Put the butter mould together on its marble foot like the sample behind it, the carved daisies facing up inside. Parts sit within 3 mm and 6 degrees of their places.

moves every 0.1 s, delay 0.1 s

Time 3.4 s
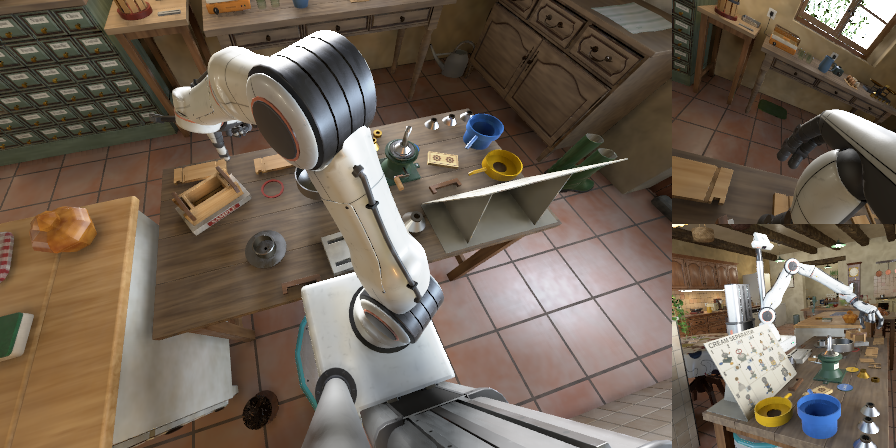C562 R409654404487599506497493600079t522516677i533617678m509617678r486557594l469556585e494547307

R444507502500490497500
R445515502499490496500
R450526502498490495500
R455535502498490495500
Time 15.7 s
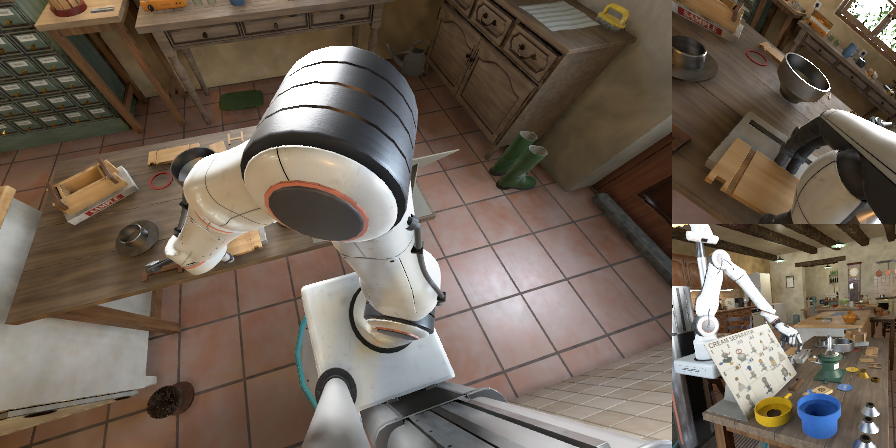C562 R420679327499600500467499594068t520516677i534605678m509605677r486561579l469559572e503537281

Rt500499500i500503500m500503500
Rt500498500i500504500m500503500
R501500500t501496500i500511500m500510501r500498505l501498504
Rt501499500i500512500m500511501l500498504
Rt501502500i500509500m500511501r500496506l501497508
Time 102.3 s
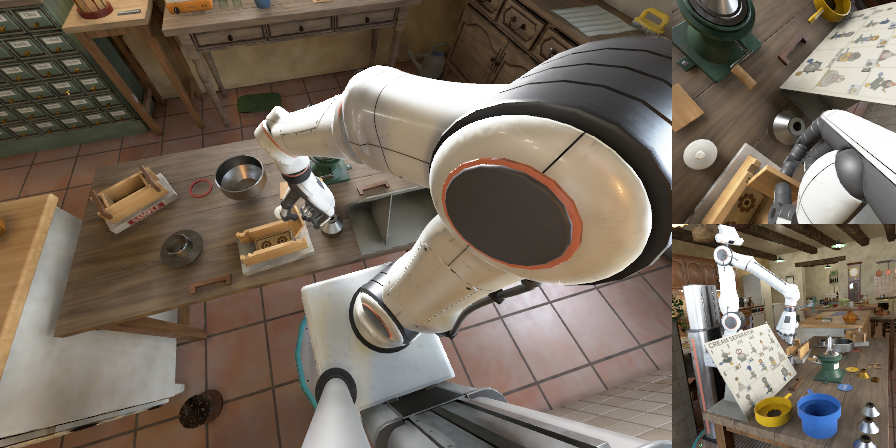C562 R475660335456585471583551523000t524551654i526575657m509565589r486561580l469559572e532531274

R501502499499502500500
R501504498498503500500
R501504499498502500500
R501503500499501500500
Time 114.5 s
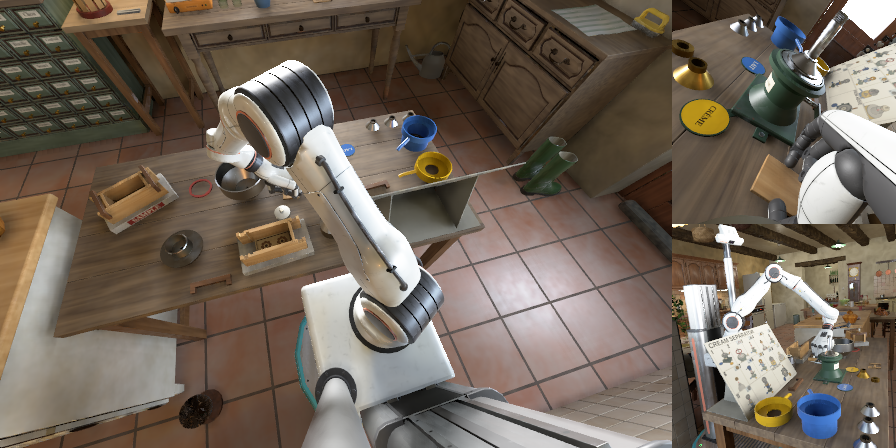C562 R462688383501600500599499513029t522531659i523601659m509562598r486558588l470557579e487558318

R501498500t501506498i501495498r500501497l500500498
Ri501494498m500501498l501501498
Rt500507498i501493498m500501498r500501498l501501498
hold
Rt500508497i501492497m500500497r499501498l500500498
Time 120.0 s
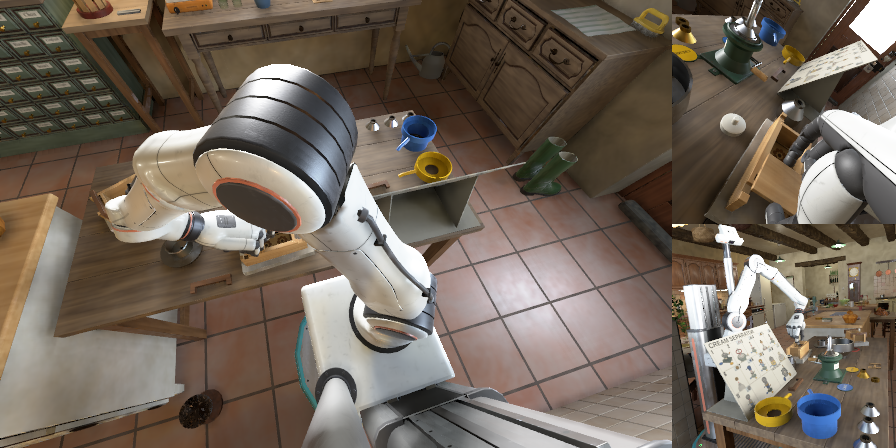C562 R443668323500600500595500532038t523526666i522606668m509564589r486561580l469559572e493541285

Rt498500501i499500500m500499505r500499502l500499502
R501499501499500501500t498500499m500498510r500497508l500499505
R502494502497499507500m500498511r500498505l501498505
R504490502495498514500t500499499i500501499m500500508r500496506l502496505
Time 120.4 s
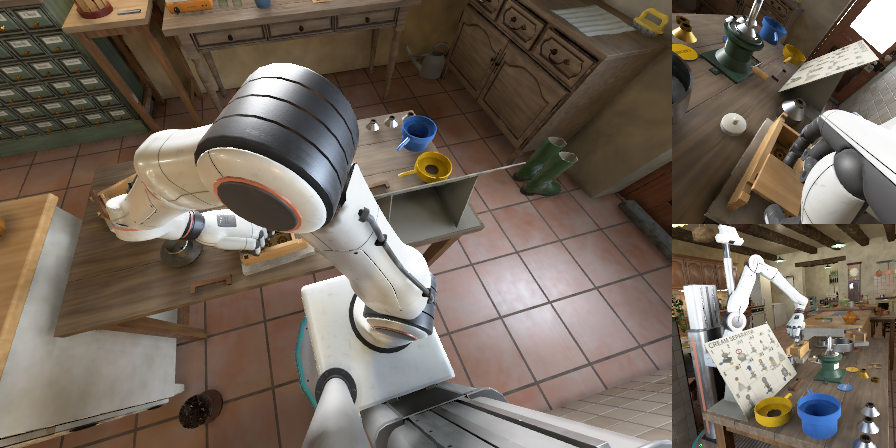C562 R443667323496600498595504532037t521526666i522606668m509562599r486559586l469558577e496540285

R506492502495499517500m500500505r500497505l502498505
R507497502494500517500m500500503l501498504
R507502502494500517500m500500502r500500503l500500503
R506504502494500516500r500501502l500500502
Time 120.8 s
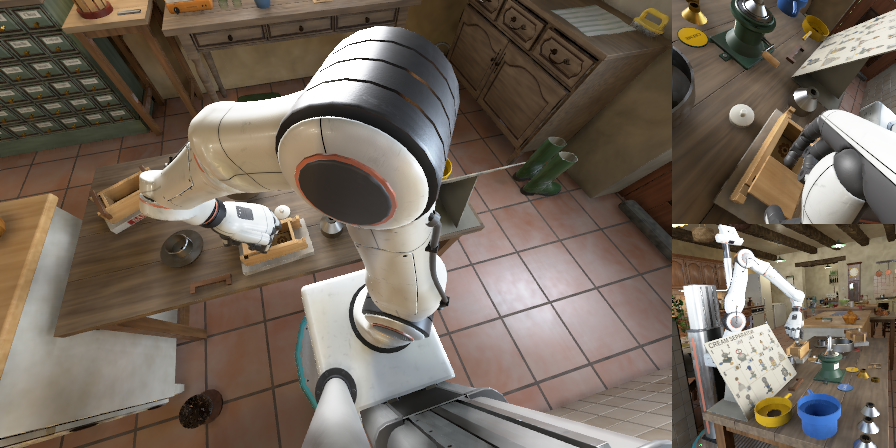C562 R444666324470595490590531531038t521526666i522607667m509562604r486556591l470554582e512534282

R505505502495500515500m500500501r500501502
R503505501496500513500r500501502l501501502
R499503499497500510500
R494501498498500507500
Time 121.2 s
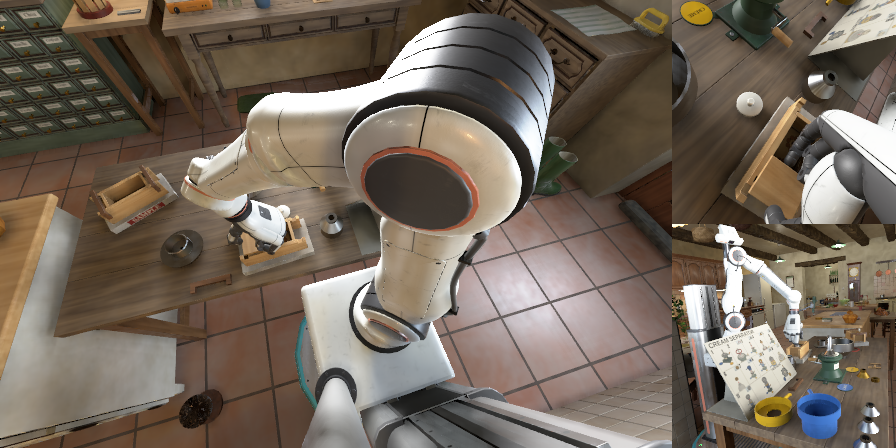C562 R443668324452586483581551529038t521526666i522607667m509562605r486557594l470556585e520532280

R492500497498500504500
R491498496499500502500
R493496497
R497494499
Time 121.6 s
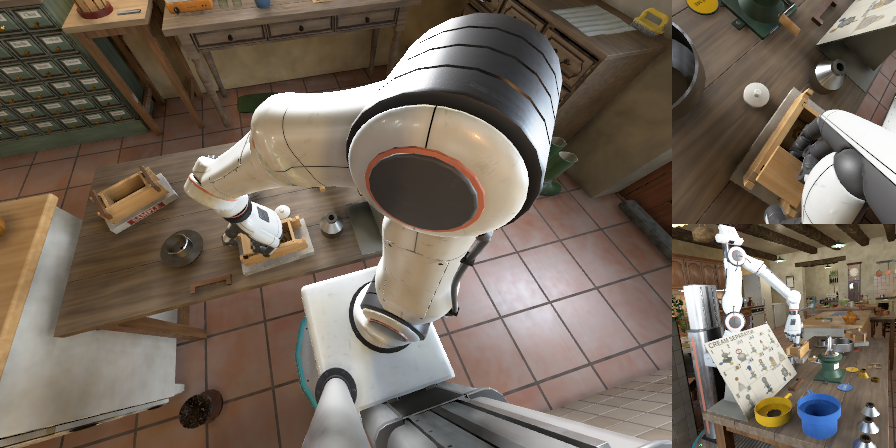C562 R439667322449584482579554528038t521526666i522607667m509562605r486557594l470556585e520533280

R501491500
R502489500
R501488500
R499487499
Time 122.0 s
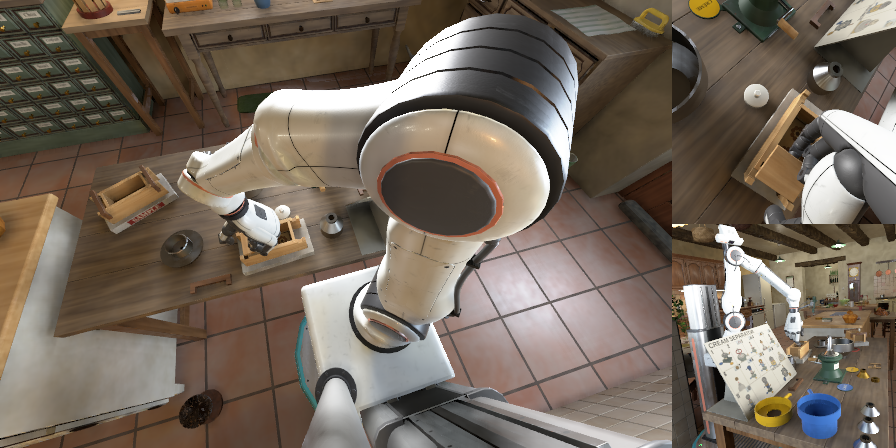C562 R439663322449584482579554528038t521526666i522607667m509562605r486557594l470556585e522532279

R497488498
R496489499
R497493499
hold
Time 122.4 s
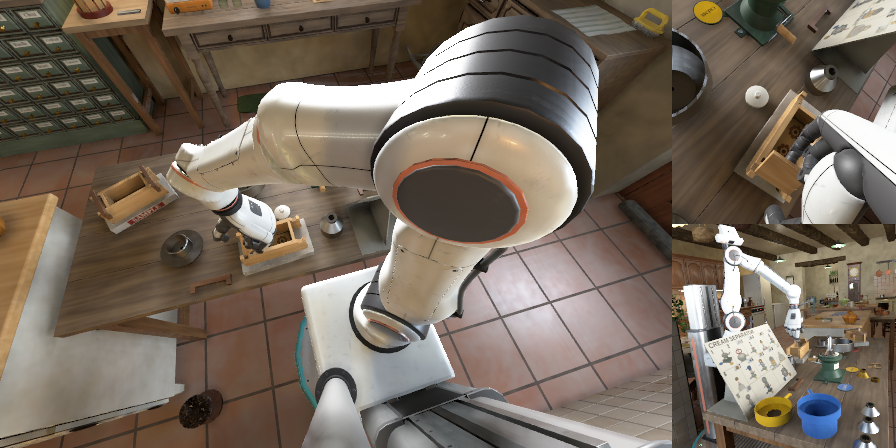C562 R437659322449584482579554528038t521526666i522607667m509562605r486557594l470556585e523532278

R503502501
R505505502
hold
hold
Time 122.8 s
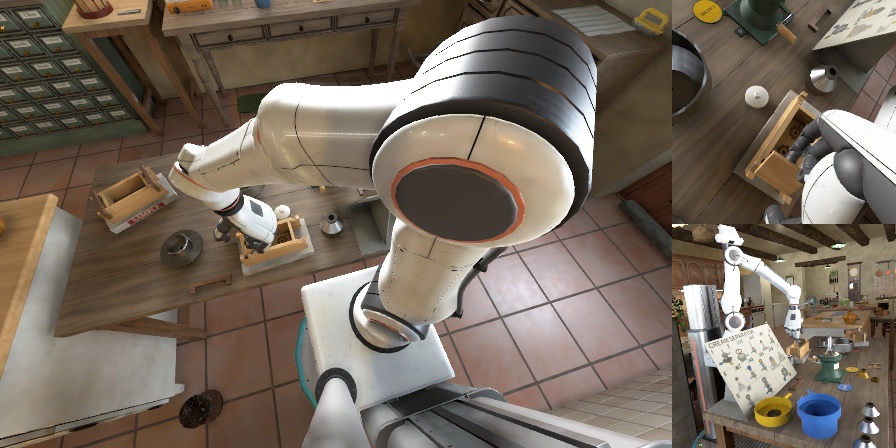C562 R438660322449584482579554528038t521526666i522607667m509562605r486557594l470556585e523532279

R502500500t501501499i500499499
Rt502505491i501495491
R503502500499501501500
R504503500t501504492i501496493
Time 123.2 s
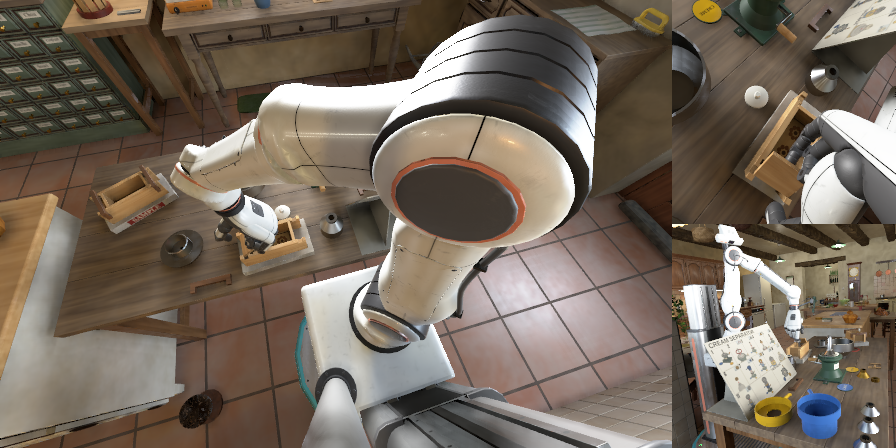C562 R439661322448584482579555527031t523530658i523602659m509562605r486557594l470556585e523532279

R505503501499501500500t501504496i501496497
R504503501498502500500i501496498
R504504500498502500500t501503500i501495500
R504504500499502500500t500502500i500495500
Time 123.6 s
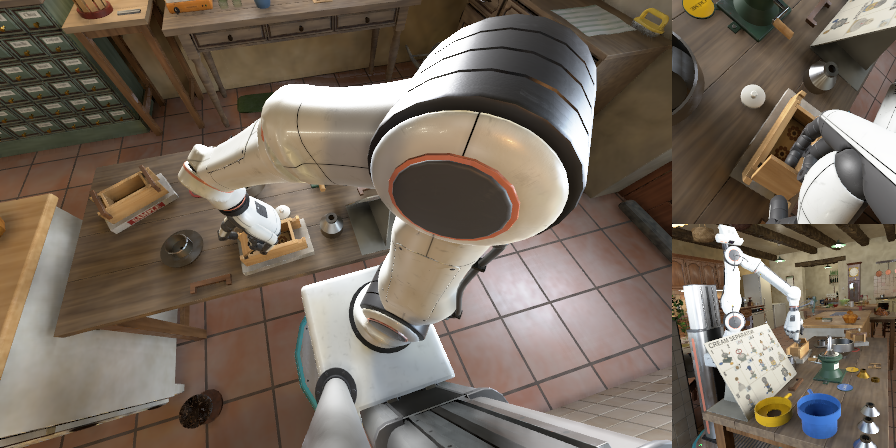C562 R440663322448583481580556524024t524534654i524597656m509562605r486557594l470556585e523532279

R504503500t500503500i500495500
R503503500499501501500t501505500i501495500
R503502500i501495500
Rt500504500i500495500
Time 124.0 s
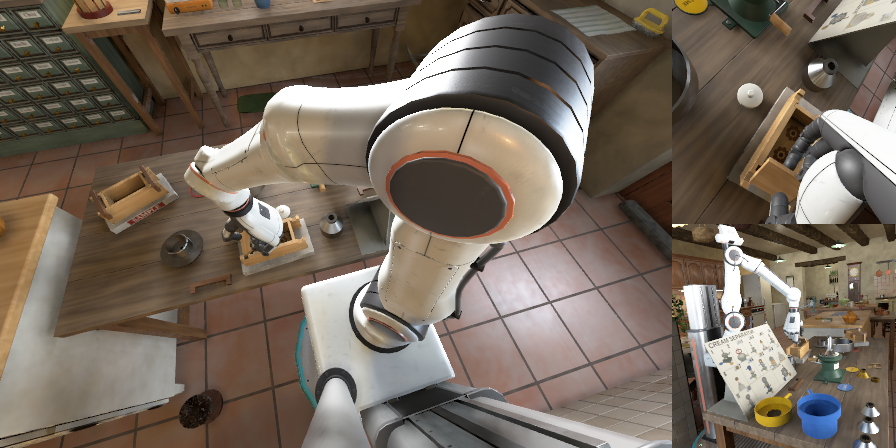C562 R441664322446582481580557522016t524539655i525591656m509562605r486557594l470556585e523532279

Rt500503500i500495500
Rt500503500i500495500
Rt500503500i500495500
Rt500504500i501495500
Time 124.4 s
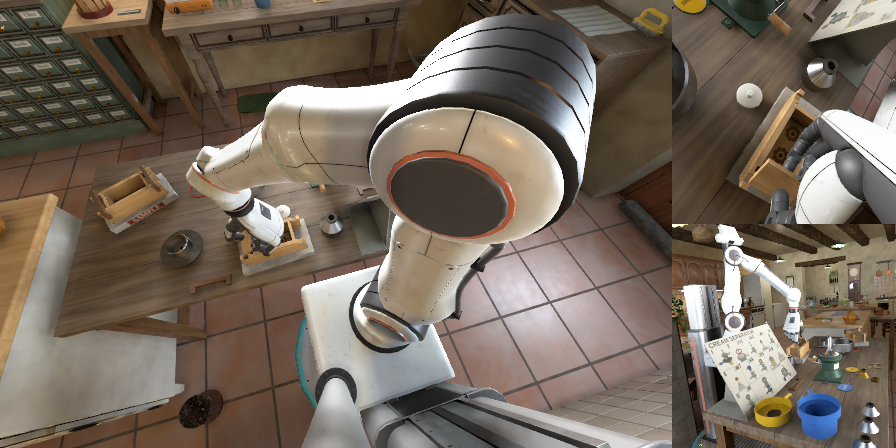C562 R441664322447582481580557522010t524543655i525585657m509562605r486557594l470556585e523532279

Rt500504500i501495500
Rt500504500i501495500
Rt500504500i500495500
Rt500504500i500495500
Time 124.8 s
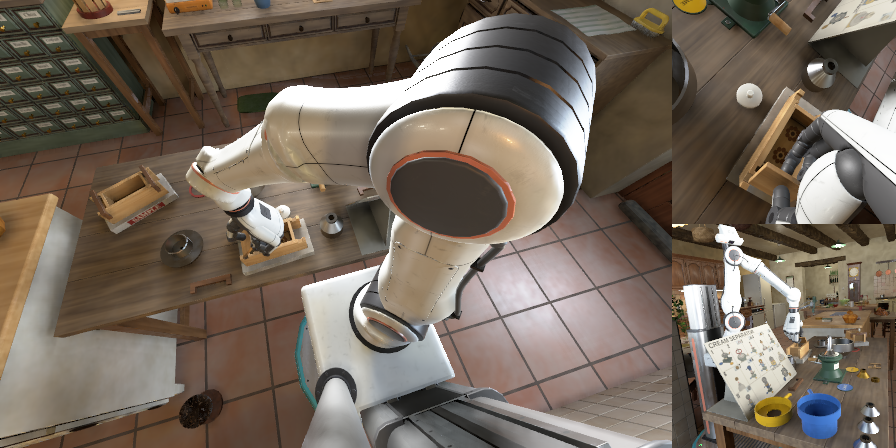C562 R441664322447582481580557522002t524548655i526579657m509562605r486557594l470556585e523532279

Rt500504500i500495500
Rt500505500i501496500
Rt500500499i500499499
Rt501502498i501497497m500500499r500500498l500500499
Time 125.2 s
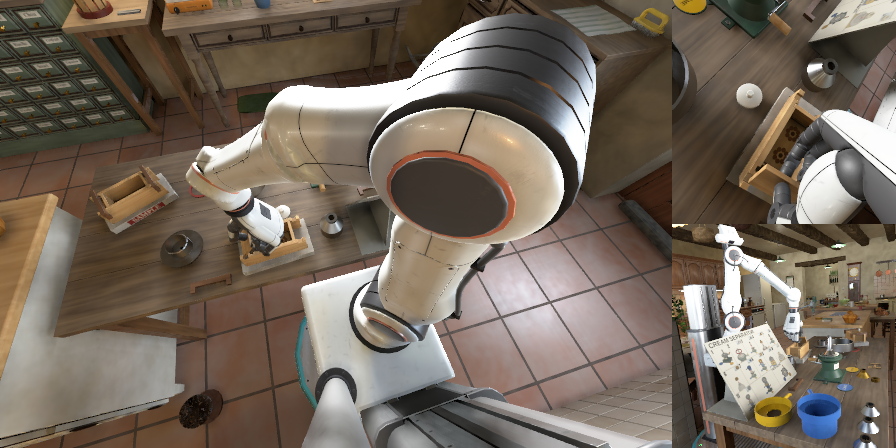C562 R441664322447582481580557522000t524551655i526577658m509561605r486557594l470556585e523532279

Rt501504497i501494496m500500496r500500496l500500496
Rt501506498m500500495r500500496l501500496
Rm500500495r500500496l501501496
R502497501499500499500i501494498m500500495r500500496l501501496
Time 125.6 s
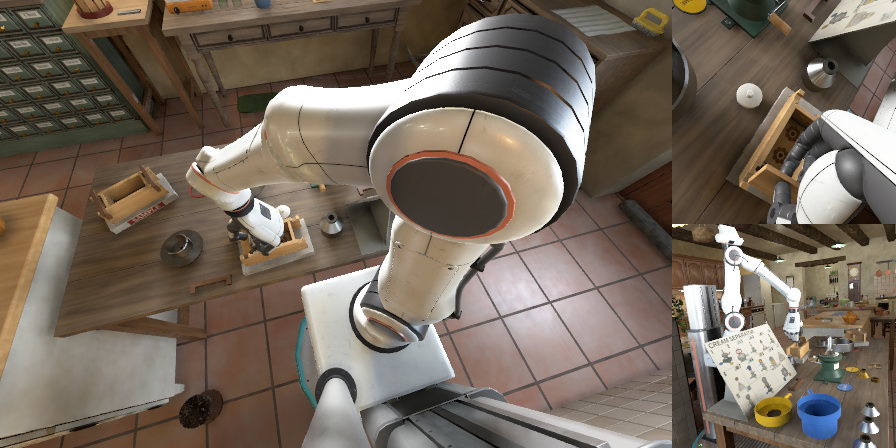C562 R441664322447582481580557522000t525551654i527576656m509562600r486557589l470556580e523532279

R503491502498499498500m500500496r500500496
R507489505497497496500m500500496r499501496l500501497
R513491508495494493500m500500496r499501496l500501497
R512495508495495494500m500500496r500501496l500501497
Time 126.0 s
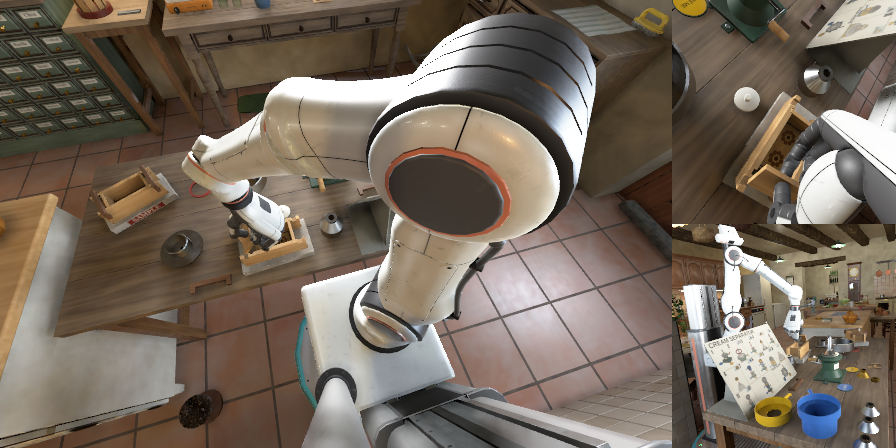C562 R445660324453585475582552523000t525551655i527575657m509562594r486558584l470558576e522532280

R506498504497498497500m500500496r500501496l500501497
hold
Rm500502498r499502498l500501498
hold
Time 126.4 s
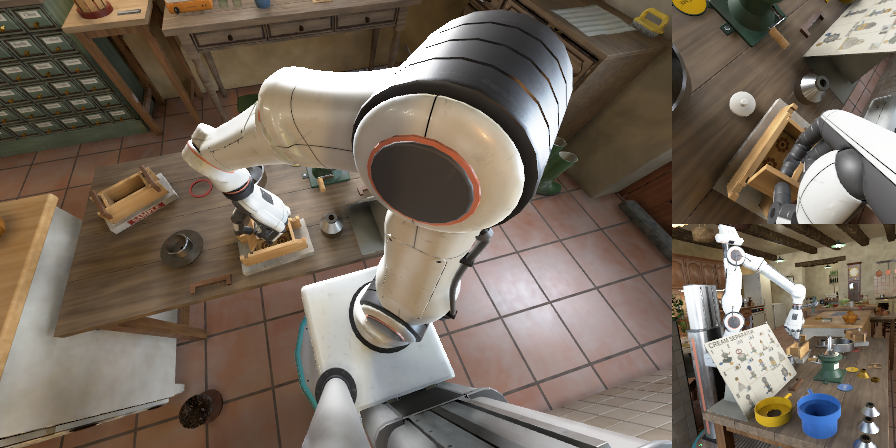C562 R446660325456585472583550523000t525551655i527575657m509564590r486560580l469559572e521532281

hold
Rm500501499r500502499
R501500501
hold
hold
R501500500
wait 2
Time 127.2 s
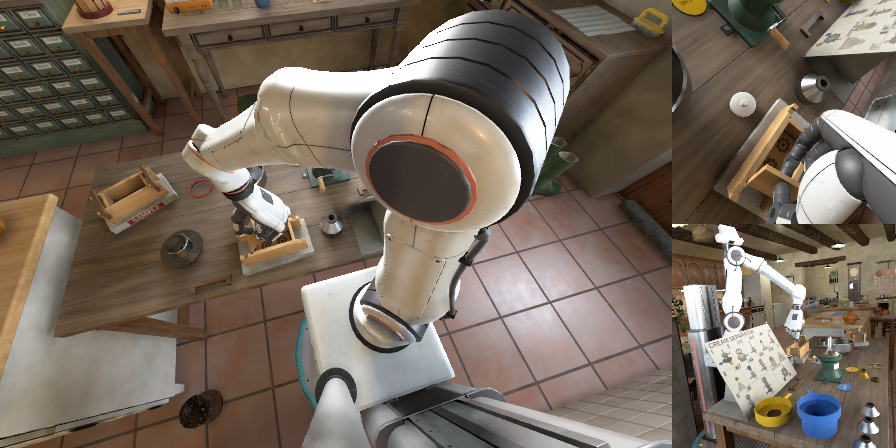C562 R446661325456585472583550523000t525551655i527575657m509564589r486561579l469559572e521533282

R501501499499500502500
R501502498498501503500
R502502499
R502502500
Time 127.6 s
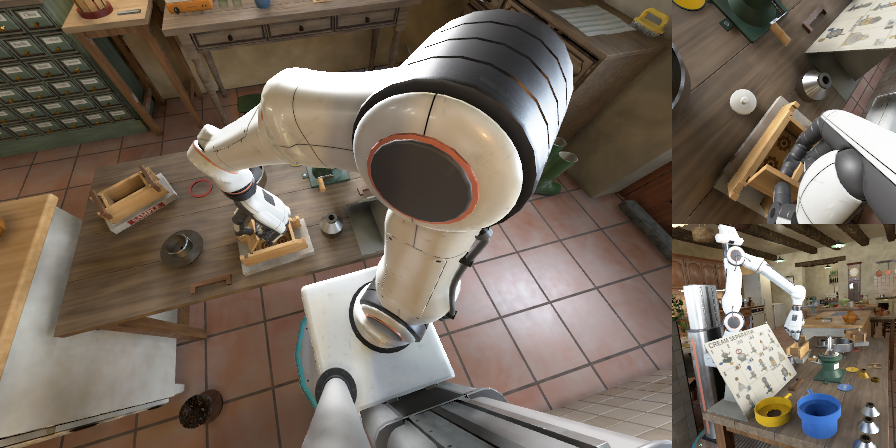C562 R446661324454584471582553521000t525551655i527575657m509564589r486561579l469559572e521532282

R501502501
R500501502502501501500
R499501499506504502500
R500502494508506503500
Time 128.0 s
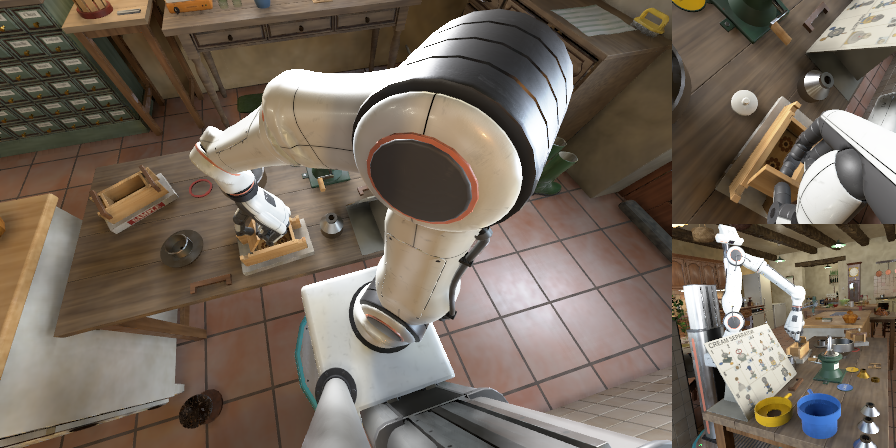C562 R446663324451584477582553521000t525551655i527575657m509564589r486561579l469559572e522532281

R501502494506505501500
R501501496503502498500
R497498497503500490500
R494496497506500482500
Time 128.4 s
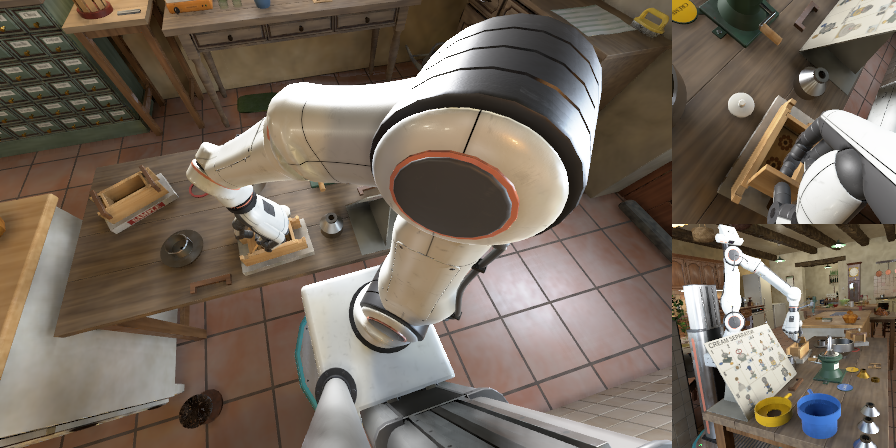C562 R445663323455588483585547522000t525551655i527575657m509564589r486561579l469559572e521532280

R492496497507500480500
R492498497506500482500
R492499497506500483500
R492501497506500483500
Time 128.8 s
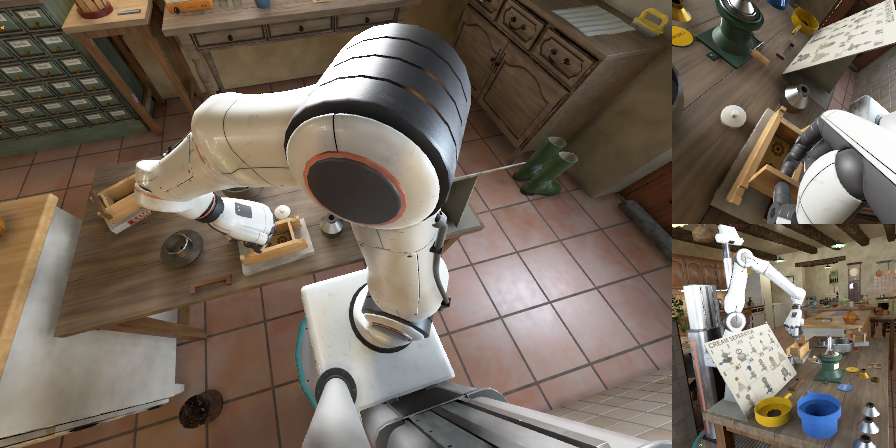C562 R443662322486599494595515525000t525551655i527575657m509564589r486561579l469559572e506536284

R493503497505500484500
R494505498505500486500
R497504499503500491500
R499501499
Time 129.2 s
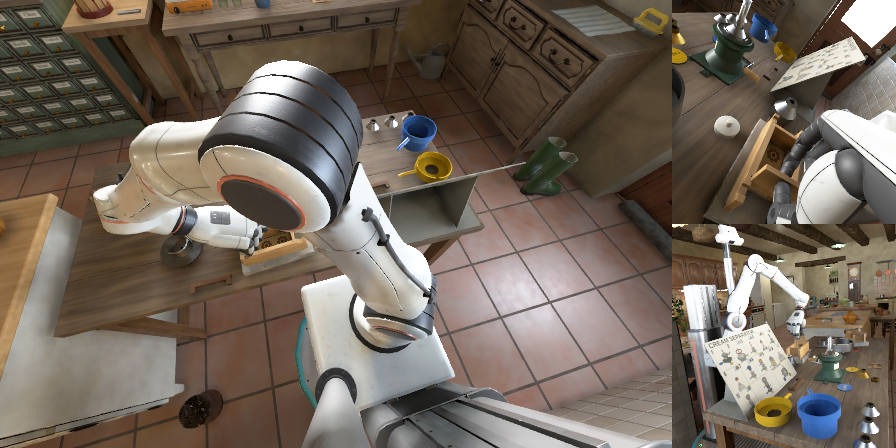C562 R442664322503600500597497526000t525551655i527575657m509564589r486561579l469559572e492542285

hold
hold
R501508500500500500500
R500515500501500499500
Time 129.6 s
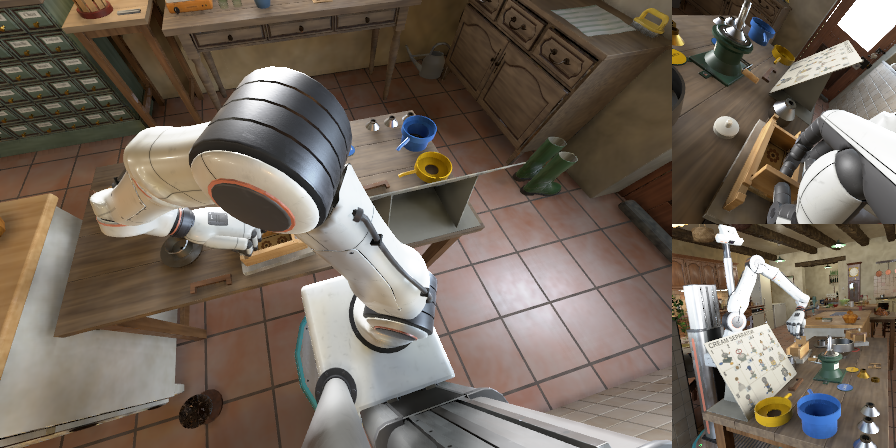C562 R442665322503600500597497526000t525551655i527575657m509564589r486561579l469559572e491543286

R500517500
R500515500500500501500
R501512500
R501509500
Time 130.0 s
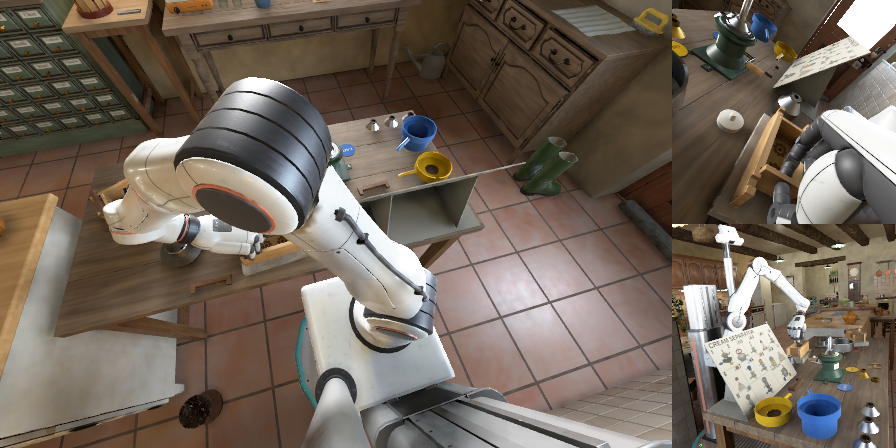C562 R442672322503600501597497526000t525551655i527575657m509564589r486561579l469559572e487545286

R501508500
R501507500
hold
hold
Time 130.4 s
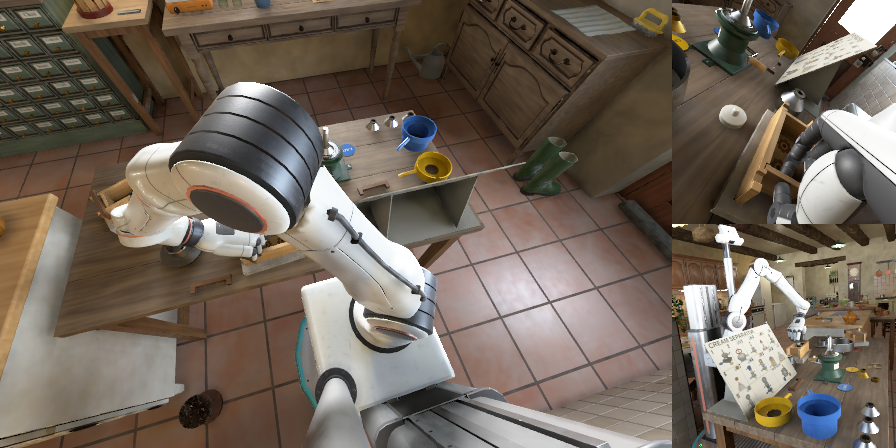C562 R442675322503600501597497525000t525551654i527575657m509564589r486561579l469559572e486546287

R501498500t501504498i501496498
R501495500t500502499i500499499
R501495500t500499500i500501500
Rt500499500i500501500
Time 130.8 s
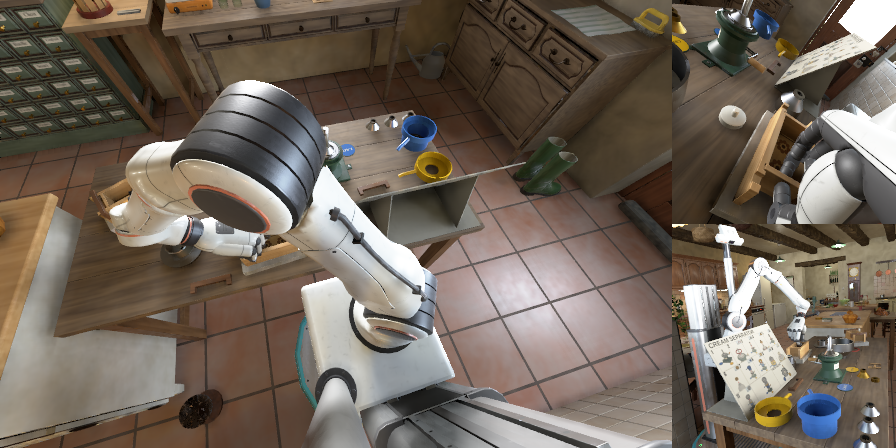C562 R442674322503600500597497526000t525550655i527576657m509564589r486561579l469559572e486545287

Rt500498500i500502500
Rt500498500i500502500
Rt500495500i499507500m500499503r500499502l500499502
Rt500497500i499508500m500499508
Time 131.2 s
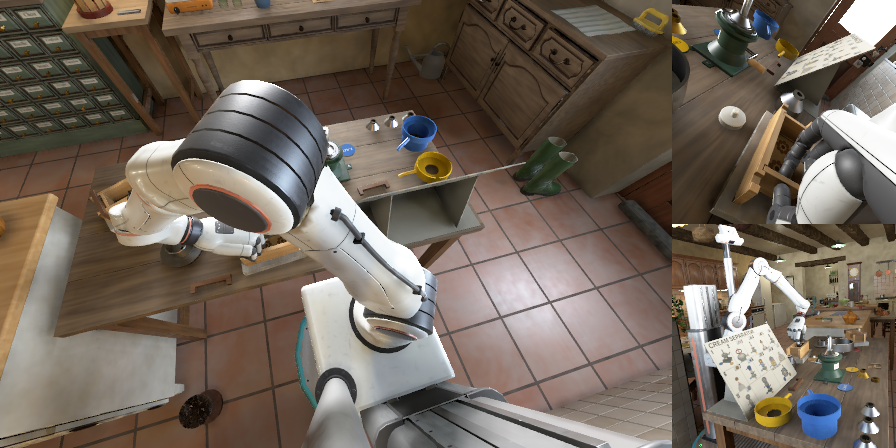C562 R442674322503600500597497526004t524547655i526580657m509564589r486561580l469559572e486545287

Rt500499500i499506499m500499508r500497508l501497507
R501497500t500502500m499500509r500498505l501498504
R501485499t500496500i499506500m499499508r500496506l501498507
R500472499t499490500i498511500m500498506r500497505l501499506
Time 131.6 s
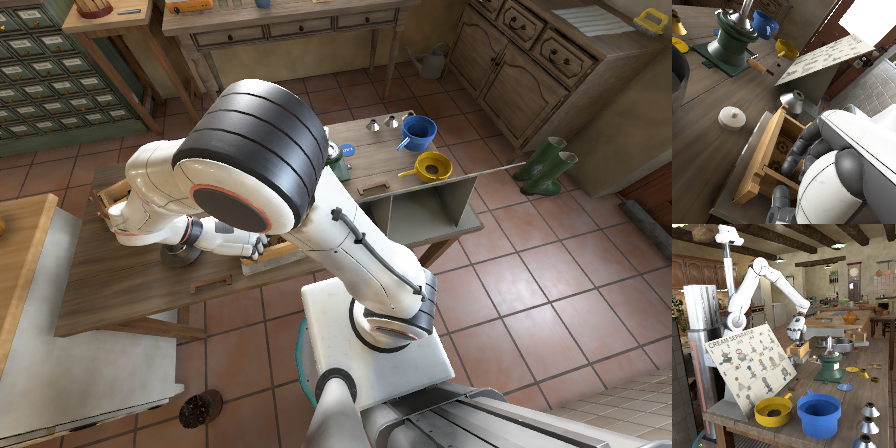C562 R442671322503600501597497526008t524546655i525588657m509563601r486557587l469556579e488544286

R496464498503491505500t498485502i497515501m500500503
R492464498506481510500t496484511i497516511m500500502r500500503
R489468496508475510500t497486518i497516521r500501502l500500501
R487477497509474508500t500486517i499514517
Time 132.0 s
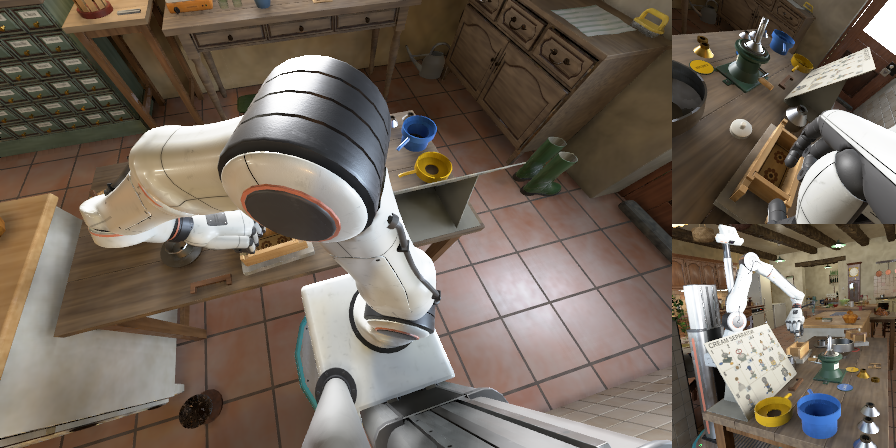C562 R438656322491599507587505549039t521526667i521610671m509562605r486556592l470555584e503537280

R484486497508473507500t503485509i501509506r500501502
R484492497507473505500t501482504i501515501
R483496497507472503500t501483501i500519501
R483499496506472503500t500485500i499516500
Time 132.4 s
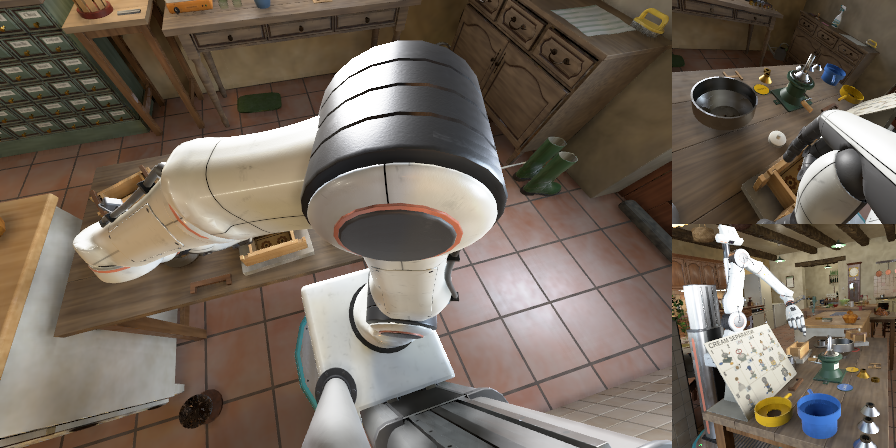C562 R429652321479597511559503581071t523504677i521630678m509562605r486556594l469555584e514533276

R483500496506472502500t499491500i500507500
R484499496506472501500
R484499495505471500500
R484499495505471500500
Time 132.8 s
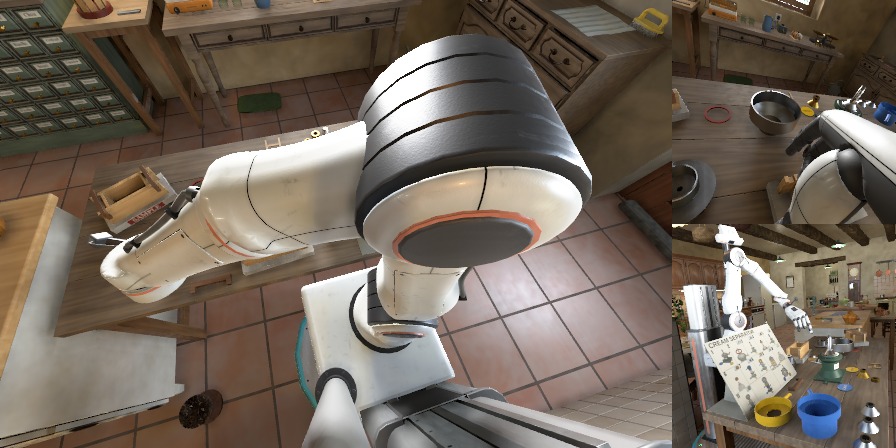C562 R421652318474596508519497598084t522495677i521637678m509562605r486557594l469555584e520532275

R485499495505471500500
R486499494505471499500
R487499493506472498500
R489499492506472497500
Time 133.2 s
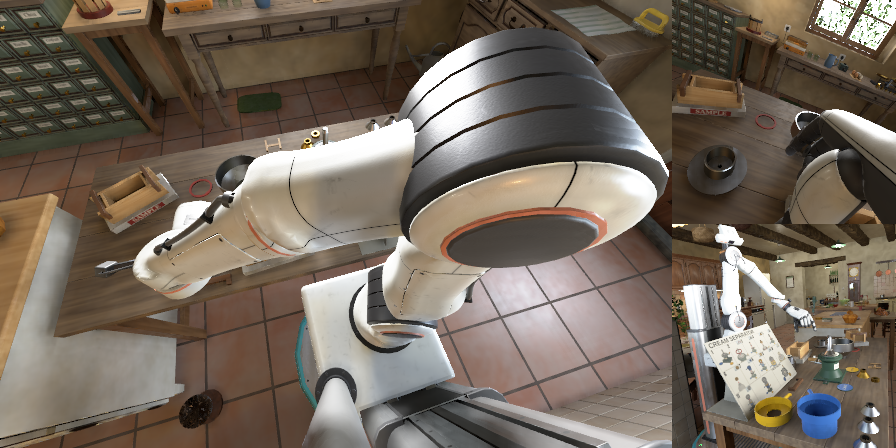C562 R414652315475597504469488594084t521495677i521637678m509562605r486557594l469555584e526532274

R490499492506472497500
R491499492506472497500
R493499491506472497500
R495499491506472497500
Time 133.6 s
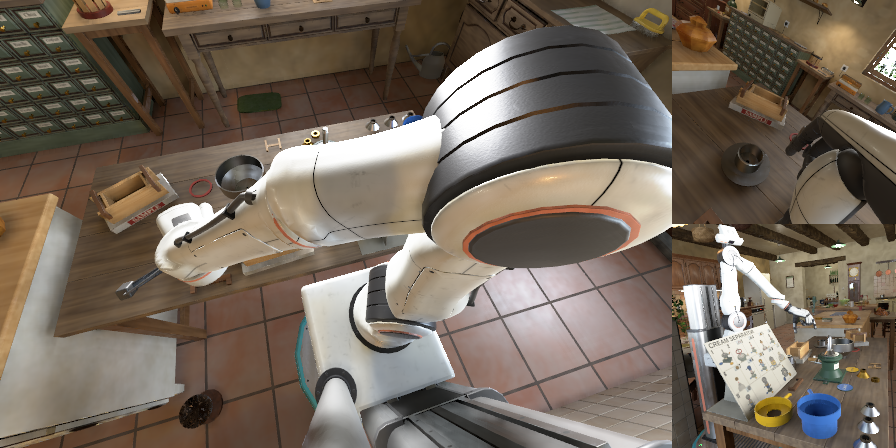C562 R410652310479598503431483571083t521495677i521637678m509562605r486557594l469555584e529531274

R496499491506473497500
R497499491506472496500
R499502490506472496500
R499505491505472496500
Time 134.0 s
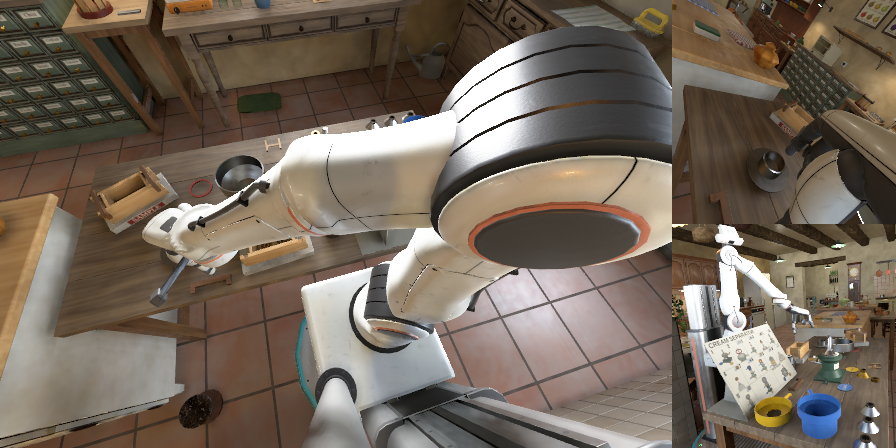C562 R409653306484599505409483539083t521495677i521637678m509562605r486557594l469555584e530531274

R499513491504472495500
R499520492502472494500
R500530492500472493500
R500536493499474492500
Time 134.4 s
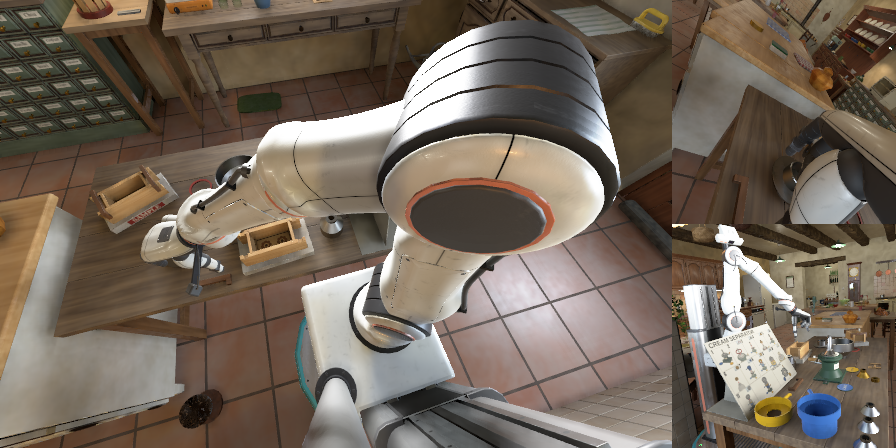C562 R409662302492600504400492496083t521495677i521637678m509562605r486557594l469555584e519532279

R500535495498480493500
R501527498497486495500
R501514500498493498500
hold
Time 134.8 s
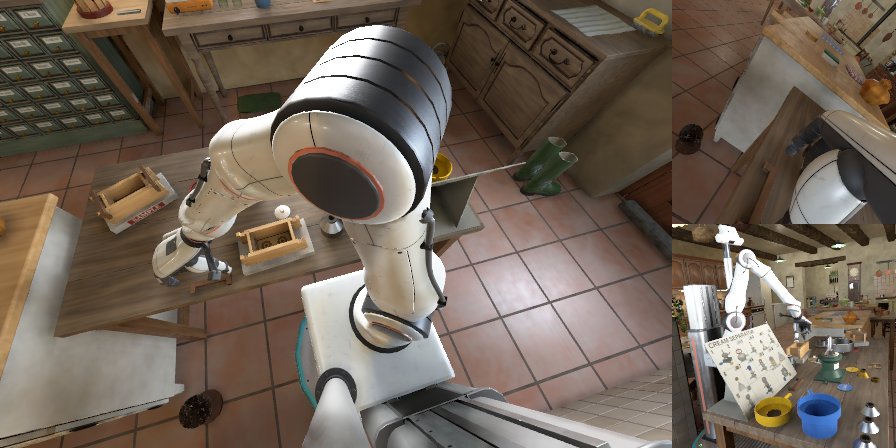C562 R410674299500600500404500473083t521495677i521637678m509562605r486557594l469555584e507536285

hold
hold
hold
hold
R505509496
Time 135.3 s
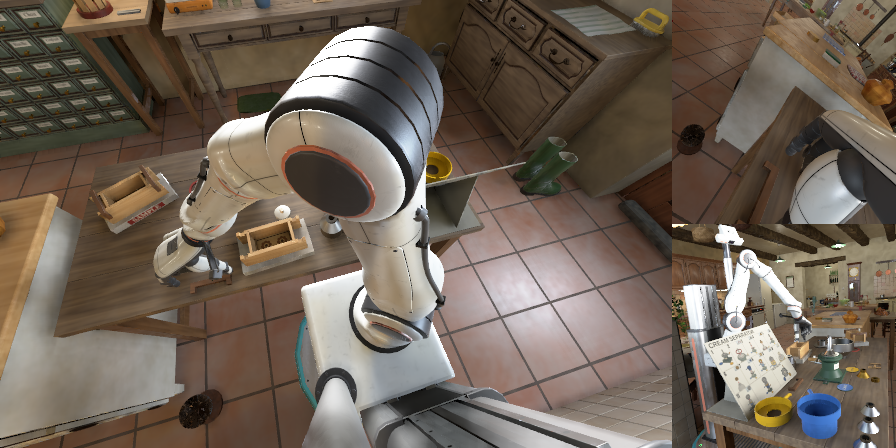C562 R409674300499600500404499473083t521495677i521637678m509562605r486557594l469555584e506536285

R508517493
R506519495
R502516499
R501513500
